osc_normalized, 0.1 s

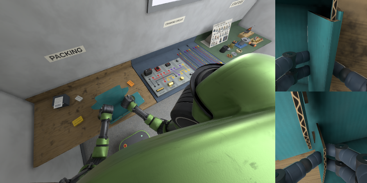R 485 -116 57, 46 19 -87, -8 98 17, 0, tips 0 -6 141, 12 8 144, -12 7 144. L 428 112 35, 18 -8 -98, -7 99 -9, 22, tips 0 17 142, 12 -22 144, -12 -21 144. Base. Camera 90 -32 919, 44 -24 -87, -48 -88 0

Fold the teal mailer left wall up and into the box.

[0.000, 0.000, 0.000, 0.000, 0.000, 0.000, 1.00, 0.000, 0.000, 0.000, 0.000, 0.000, 0.000, 0.000, 0.000, 0.000, -0.006, 0.005, -0.006, 0.000, 0.000, 0.000, 0.90, 0.000, 0.000, 0.000, 0.000, 0.000, 0.000, 0.000, 0.000, 0.000, 0.000, 0.000, 0.000]
